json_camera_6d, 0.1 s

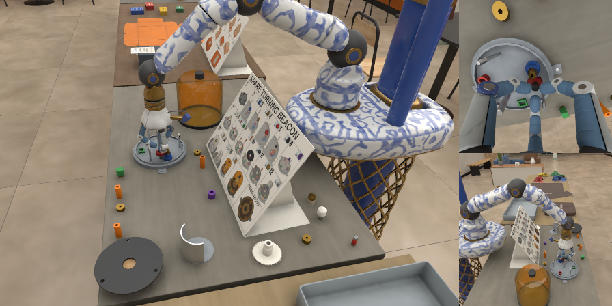R -222 -17 1111, -3 80 60, -54 49 -69, 15, tips 0 -15 133, 14 8 133, -14 7 132. Base. Camera 722, 4 -80 -60
{"arm": {"position": [-0.222, -0.017, 1.111], "rotation": [0.842, 0.344, -0.415, -0.538, 0.489, -0.687], "gripper": 0.015, "thumb": [0.000, -0.015, 0.133], "index": [0.014, 0.008, 0.133], "middle": [-0.014, 0.007, 0.132]}, "base": [0.000, 0.000, 0.000]}

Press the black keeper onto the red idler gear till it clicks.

{"arm": {"position": [-0.222, -0.017, 1.111], "rotation": [0.847, 0.339, -0.409, -0.531, 0.492, -0.690], "gripper": 0.007, "thumb": [0.000, -0.010, 0.133], "index": [0.010, 0.005, 0.133], "middle": [-0.010, 0.005, 0.132]}, "base": [0.000, 0.000, 0.000]}
